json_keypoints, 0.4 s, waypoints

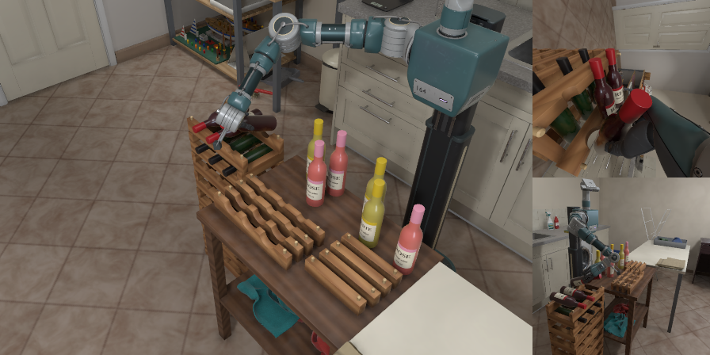R 400 -499 135, -76 -1 -64, 2 -100 -1, 50, tips 21 16 127, 28 83 126, 3 80 127, -13 57 115, -28 93 108. Base. Camera 1253 636 1146, -48 -57 -67, -76 65 -1
{"arm": {"points": [492.0, -498.4, 212.8, 399.7, -464.4, 135.7, 400.8, -534.5, 135.3], "thumb": [21.2, 16.4, 127.0], "index": [27.6, 83.0, 126.1], "middle": [3.2, 80.1, 126.7], "ring": [-12.6, 57.2, 115.3], "little": [-28.3, 92.8, 108.0]}, "base": [0.0, 0.0, 0.000]}

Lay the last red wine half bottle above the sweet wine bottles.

{"arm": {"points": [491.5, -504.8, 199.8, 398.4, -476.7, 124.2, 398.4, -532.1, 123.8], "thumb": [17.6, 50.4, 119.4], "index": [24.4, 66.4, 124.4], "middle": [4.1, 67.3, 123.8], "ring": [-12.5, 54.5, 113.9], "little": [-27.7, 93.4, 107.8]}}
